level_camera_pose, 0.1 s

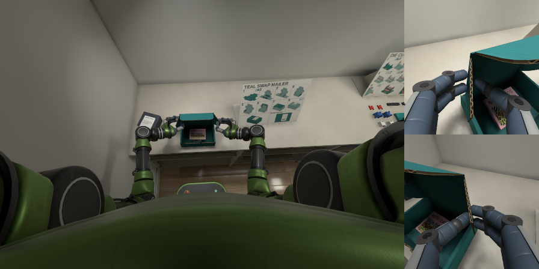R 100 810 417, -51 47 72, 82 0 58, 0, tips 0 -8 143, 12 5 145, -12 7 146. L -133 809 428, 42 47 78, 88 0 -48, 10, tips 0 13 145, 12 -15 146, -12 -13 146. Base. Camera 978, 0 92 39, 100 0 0
R525703354449547572582500558000t500500500i500500500m500500500 L467702357542547578588500452010t500500500i500500500m500500500 B500500500

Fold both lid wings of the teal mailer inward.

R525702354449547572582500558000t500519489i500477487m500489496 L466702356542547578588500452015t500502501i500499500m500498500
